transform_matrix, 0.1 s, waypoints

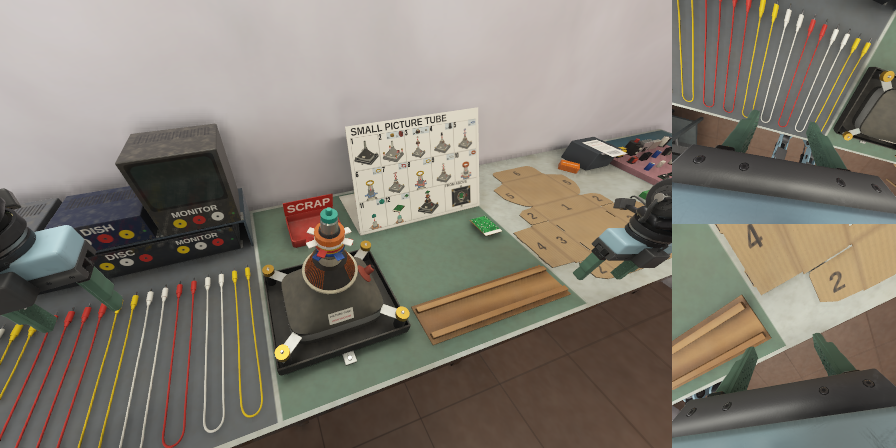R 531 -590 73, -1 1 -100, 2 -100 -1, 78. L 365 340 232, 0 0 -100, 38 -92 1, 67. Base. Head 0 44. Camera 195 0 556, 72 0 -70, -1 -100 0
right matrix: 1.000 0.020 -0.008 0.531 0.021 -1.000 0.012 -0.590 -0.008 -0.012 -1.000 0.073; gripper: 0.078
left matrix: 0.924 0.382 0.003 0.365 0.382 -0.924 -0.004 0.340 0.001 0.005 -1.000 0.232; gripper: 0.067
base: 0.000 0.000 0.000
head: -0.006 0.772

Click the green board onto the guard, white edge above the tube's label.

right matrix: 1.000 0.021 -0.009 0.531 0.021 -1.000 0.011 -0.590 -0.008 -0.011 -1.000 0.073
left matrix: 0.927 0.375 0.007 0.365 0.375 -0.927 -0.002 0.339 0.006 0.004 -1.000 0.232
base: 0.030 -0.029 0.169
head: -0.008 0.763
